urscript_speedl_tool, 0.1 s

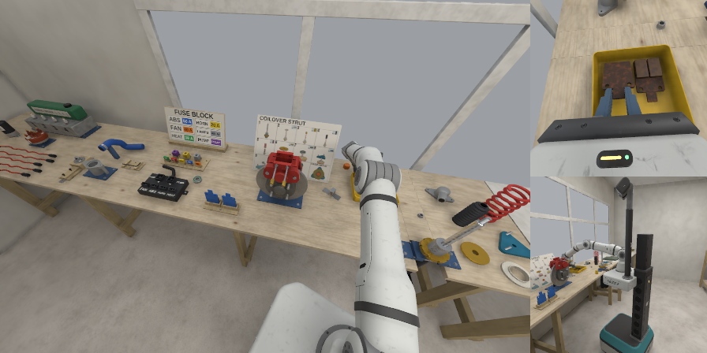R 543 714 628, 67 73 -16, -23 0 -97, 22. Base. Head 31 48. Camera 765, 0 74 67, 100 0 0

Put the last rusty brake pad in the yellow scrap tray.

speedl(in_tool([-0.066, 0.002, 0.050, 0.02, -0.37, 0.01]), a=5)
rq_move(212)
set_base([0.000, 0.000, 0.00])
set_head([0.00, 0.00])
